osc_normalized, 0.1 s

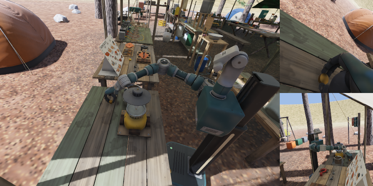R 703 4 787, 0 -1 -100, 100 6 0, 21, tips 15 27 124, 24 64 125, 6 63 125, -10 40 59, -21 40 53. Camera 329 628 1441, 19 -76 -62, -95 -30 8

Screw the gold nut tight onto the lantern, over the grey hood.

[0.001, -0.001, 0.028, 0.000, 0.000, 0.000, 0.86, 0.000, 0.000, 0.000, 0.000, 0.000, 0.000, 0.000, 0.000, 0.000, 0.000, 0.000, 0.000, 0.000, 0.000, 0.000]
